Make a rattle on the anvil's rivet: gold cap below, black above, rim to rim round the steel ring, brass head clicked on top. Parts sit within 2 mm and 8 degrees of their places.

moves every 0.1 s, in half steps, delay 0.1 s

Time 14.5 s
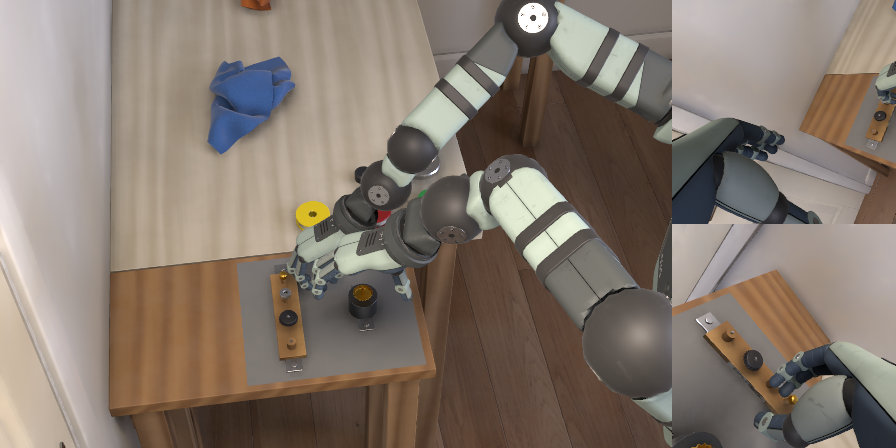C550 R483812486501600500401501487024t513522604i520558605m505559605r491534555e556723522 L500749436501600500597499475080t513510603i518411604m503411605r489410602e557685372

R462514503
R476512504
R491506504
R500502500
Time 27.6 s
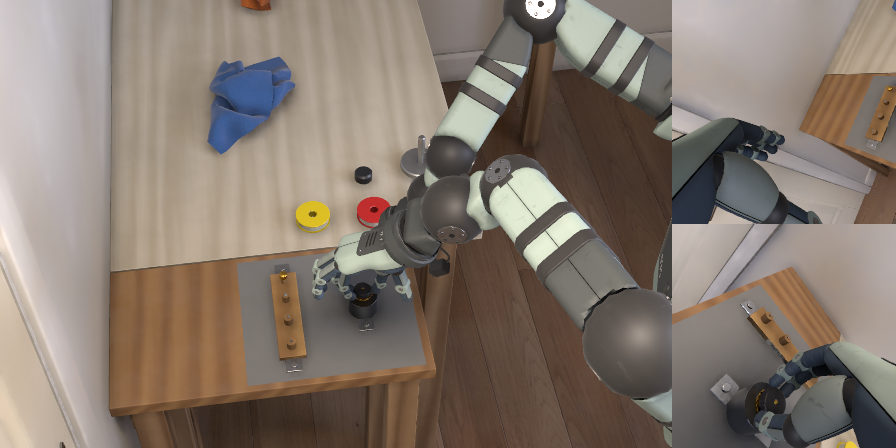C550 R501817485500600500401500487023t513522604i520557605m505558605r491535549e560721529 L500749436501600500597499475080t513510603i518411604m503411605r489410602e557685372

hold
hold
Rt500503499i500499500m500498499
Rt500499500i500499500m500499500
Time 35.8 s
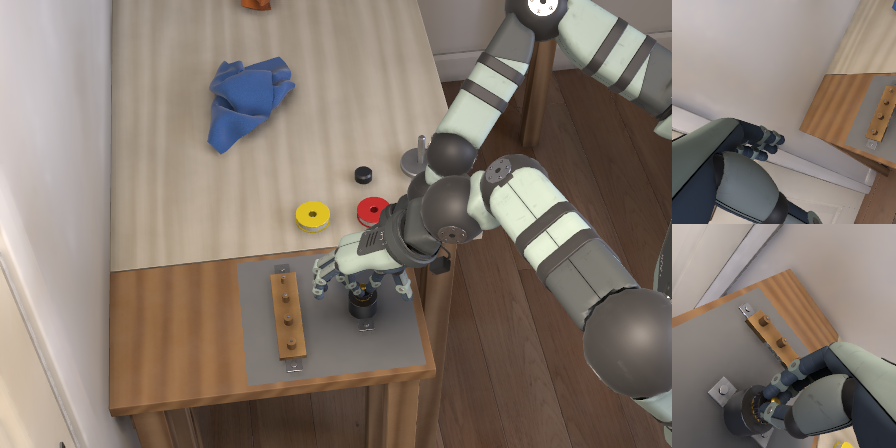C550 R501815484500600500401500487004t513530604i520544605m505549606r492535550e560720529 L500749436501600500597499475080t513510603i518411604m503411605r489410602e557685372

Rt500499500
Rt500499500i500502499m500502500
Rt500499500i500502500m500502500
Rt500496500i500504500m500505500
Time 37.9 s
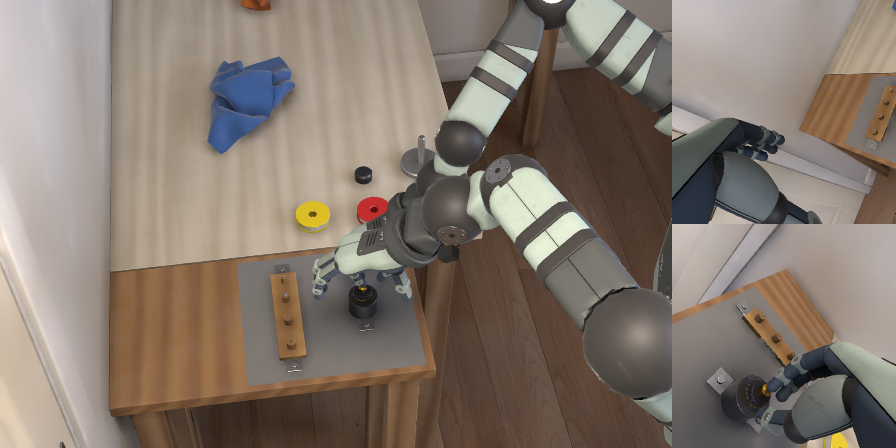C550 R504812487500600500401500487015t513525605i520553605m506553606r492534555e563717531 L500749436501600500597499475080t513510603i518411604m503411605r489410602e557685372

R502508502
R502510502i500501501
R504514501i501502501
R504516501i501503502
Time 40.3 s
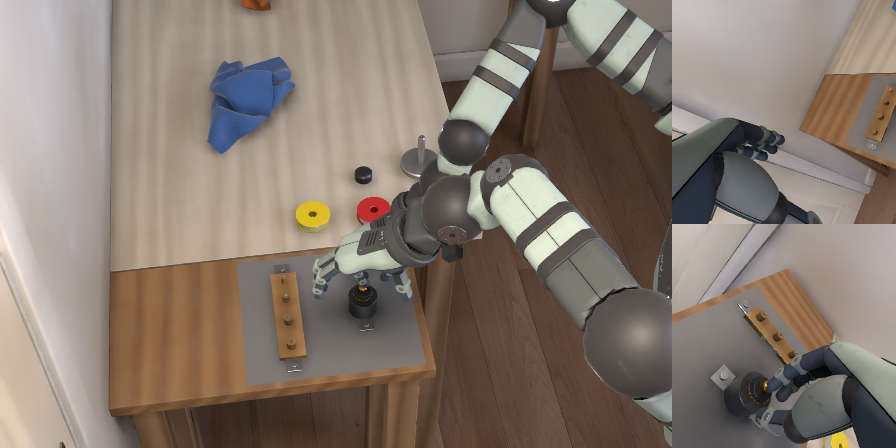C550 R505812487500600500401500487016t513525605i520554606m506553606r492534555e564718532 L500749436501600500597499475080t513510603i518411604m503411605r489410602e557685372

R482506489
R488510492
R495514497
R500516500
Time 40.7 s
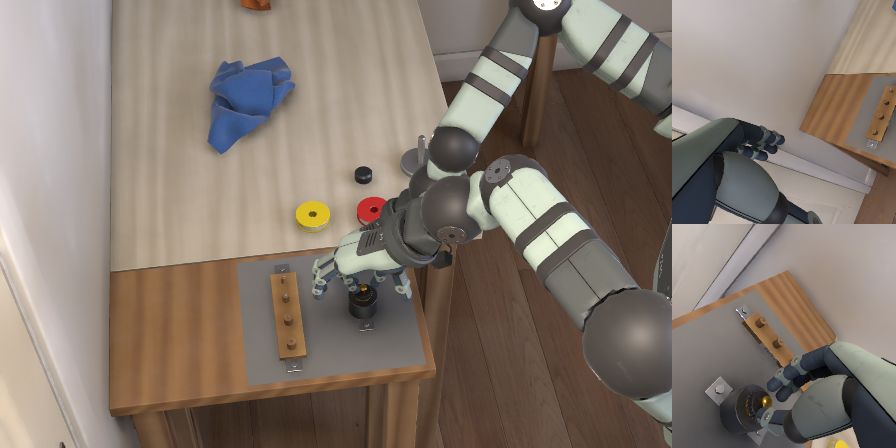C550 R501813485500600500401500487016t513525605i520553606m506553606r492534555e561719529 L500749436501600500597499475080t513510603i518411604m503411605r489410602e557685372

R502510500
hold
hold
Rt500502500i500496500m500498500
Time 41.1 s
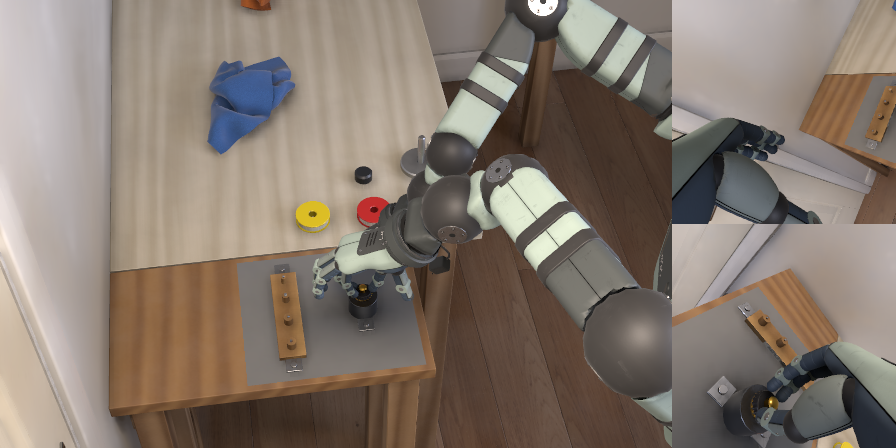C550 R501815485500600500401500487015t513525605i520553606m506553605r492534555e560720529 L500749436501600500597499475080t513510603i518411604m503411605r489410602e557685372

Rt500506500i500493500m500494500
hold
Rt500503499i500497499m500499499
Rt500506497i499497498m499499498r500500499
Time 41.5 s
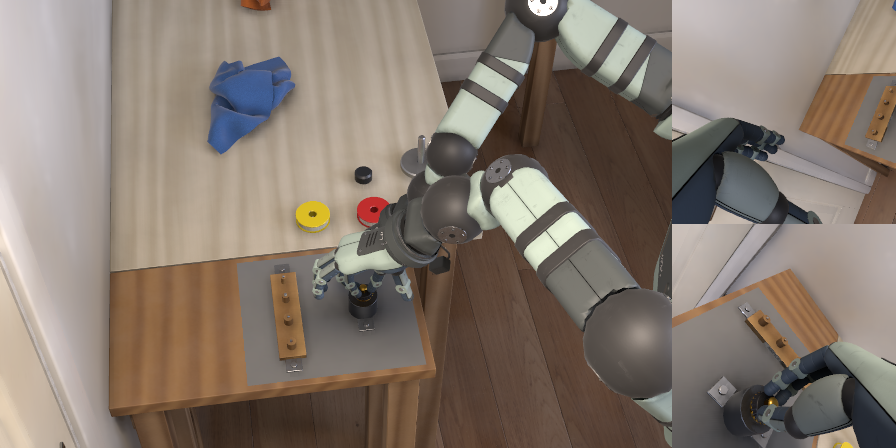C550 R501815485500600500401500487008t513527605i520548606m506549606r492534555e560720529 L500749436501600500597499475080t513510603i518411604m503411605r489410602e557685372

Rt501511496i499495497m499497498r500500497
Rt501512496i499493497m500496498
hold
Rr500500498
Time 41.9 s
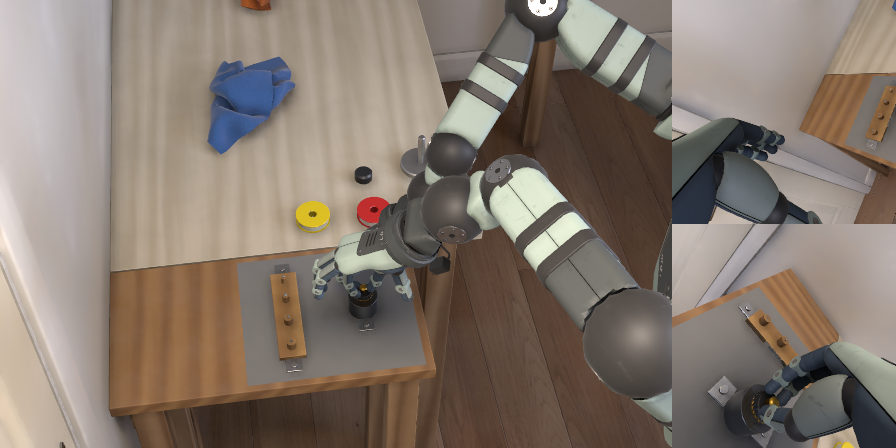C550 R501815485500600500401500487008t512528604i521550606m505548604r492534553e560721529 L500749436501600500597499475080t513510603i518411604m503411605r489410602e557685372

Ri498493498r500500498
Rr500500498
Rr500500498
R502498502r500500498
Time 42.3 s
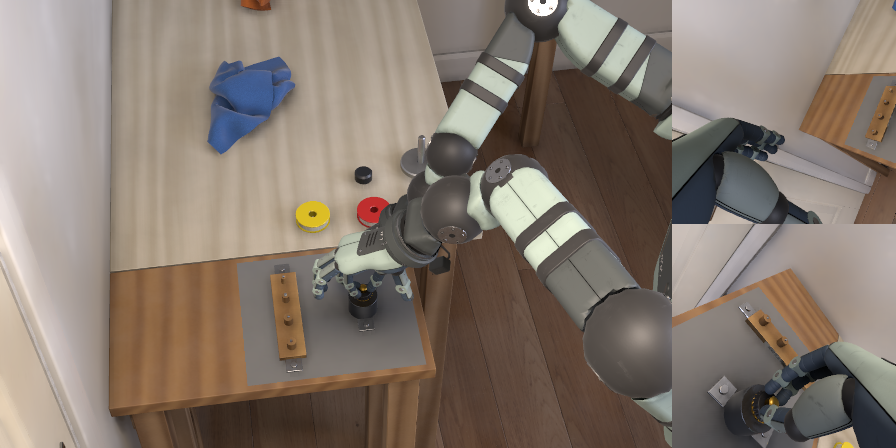C550 R501815485500600500401500487008t512528604i520550606m506548604r492534550e560721529 L500749436501600500597499475080t513510603i518411604m503411605r489410602e557685372

R500494502
hold
R502496500r500501499
hold
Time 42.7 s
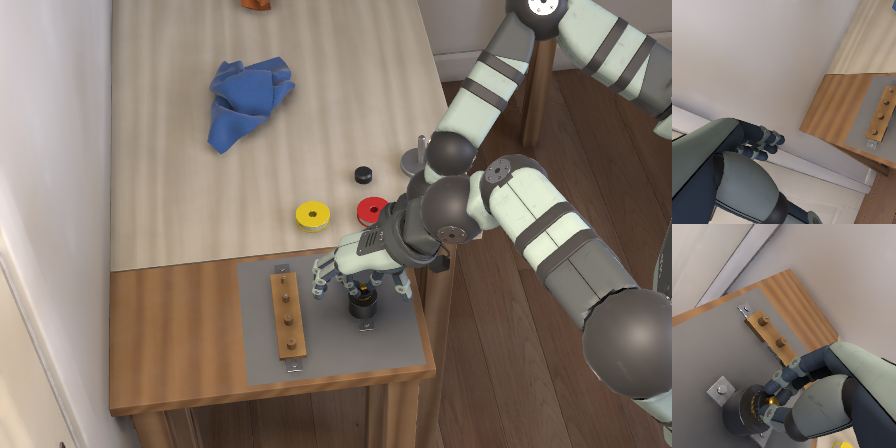C550 R501815485500600500401500487008t512529604i520550606m506549604r492534549e561720529 L500749436501600500597499475080t513510603i518411604m503411605r489410602e557685372

hold
R502500500
Rr500501499
R502502500
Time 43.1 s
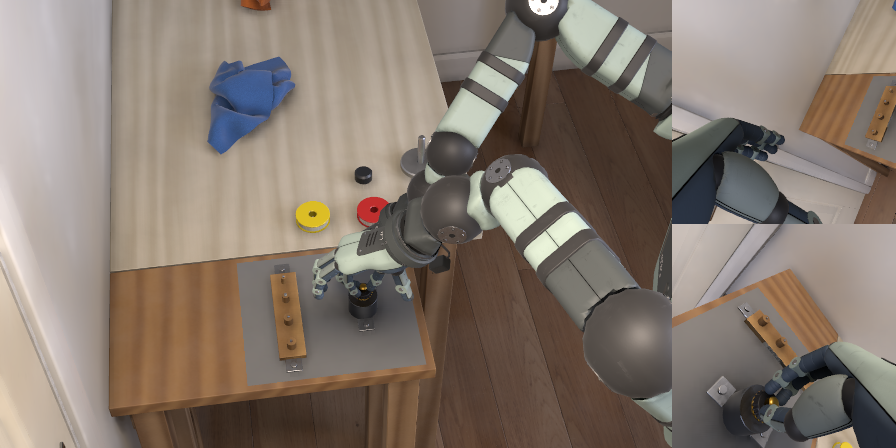C550 R501815485500600500401500487008t512529604i520550606m506549604r492535548e561720529 L500749436501600500597499475080t513510603i518411604m503411605r489410602e557685372

hold
Rt501508497i499495498m499498499r500500501
Rt501502499i499500499m500502500r500498505
Rt501497500i500503499m500504501r500498506
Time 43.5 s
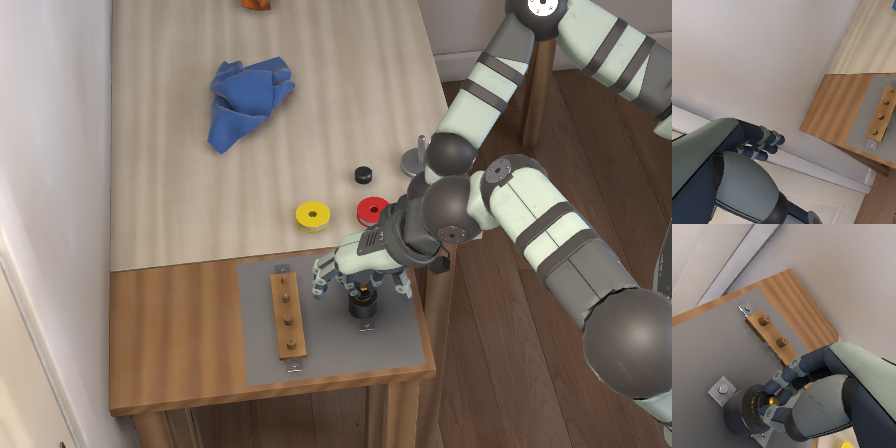C550 R501815485500600500401500487008t512528604i520550606m505549604r492535549e560720529 L500749436501600500597499475080t513510603i518411604m503411605r489410602e557685372

Ri500503500m500504501r500498506
Rt500496501i500503500m500503501r500500504
R502496500m500503500
R502482500t500495500i500505500m500506500
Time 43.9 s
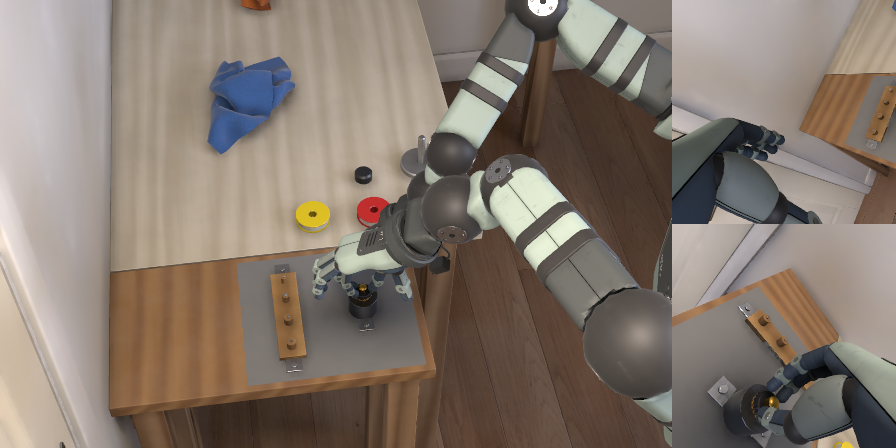C550 R501815485500600500401500487015t513525604i520553605m505553605r492534554e560720529 L500749436501600500597499475080t513510603i518411604m503411605r489410602e557685372

R504462499t500493500i500508500m500508500r500500501
R510446500t500490500i500510500m500510500
R518442501t500489500i500511500m500511500
R525442504
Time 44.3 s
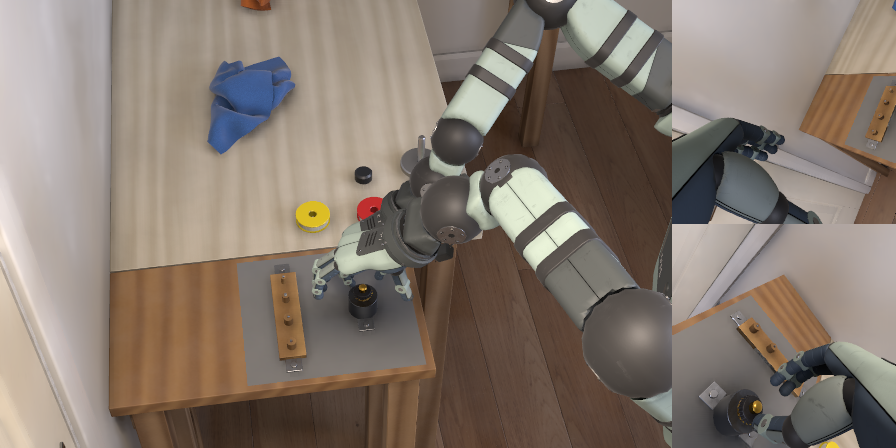C550 R502807485500600500401500487032t512517605i520562605m505562605r492534556e563716529 L500749436501600500597499475080t513510603i518411604m503411605r489410602e557685372

R527446503t500495500e529472515
R523460502
R516474501
R508486501
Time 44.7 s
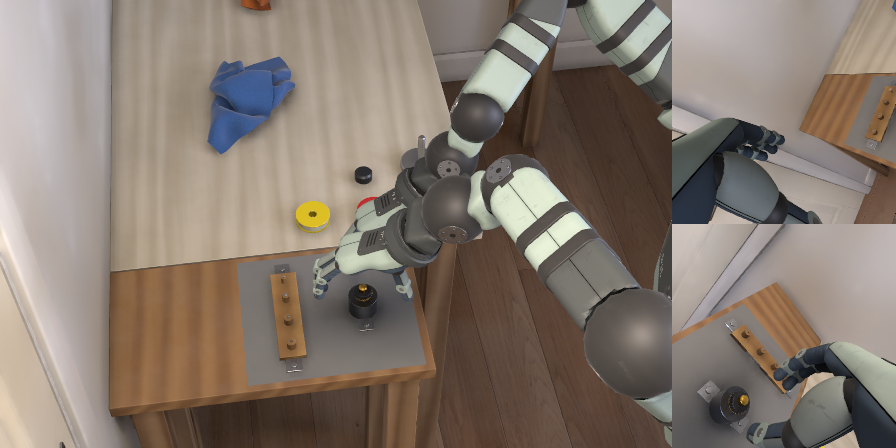C550 R507797485500600500401500487044t512511605i520568605m505568605r492534556e569709532 L500749436501600500597499475080t513510603i518411604m503411605r489410602e557685372

hold
R502500500
hold
hold
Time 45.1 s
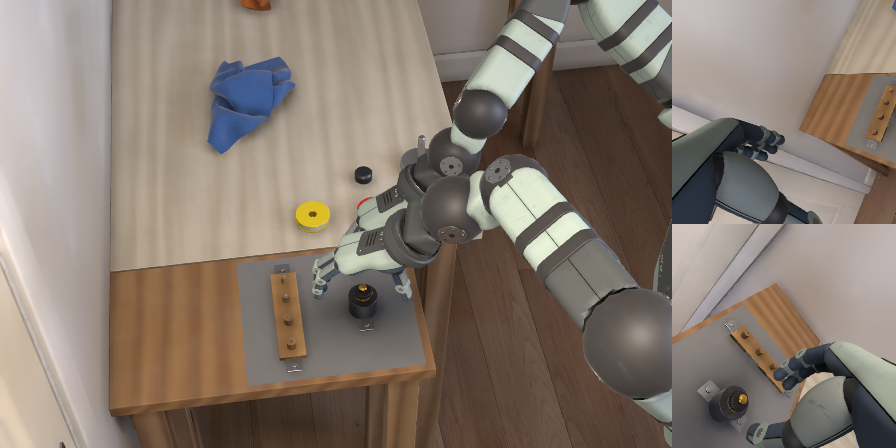C550 R507796486500600500401500487045t512511605i520568605m505568605r492534556e570708532 L500749436501600500597499475080t513510603i518411604m503411605r489410602e557685372

hold
hold
hold
hold
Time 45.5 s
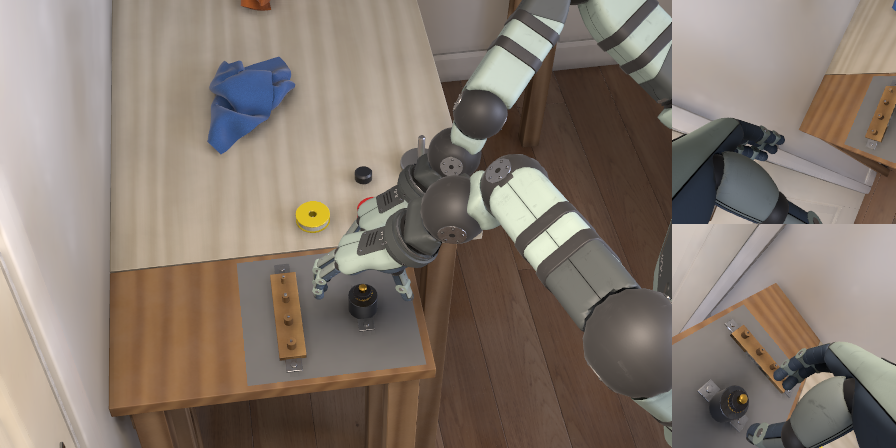C550 R507796486500600500401500487045t512511605i520568605m505568605r492534556e570708532 L500749436501600500597499475080t513510603i518411604m503411605r489410602e557685372

done
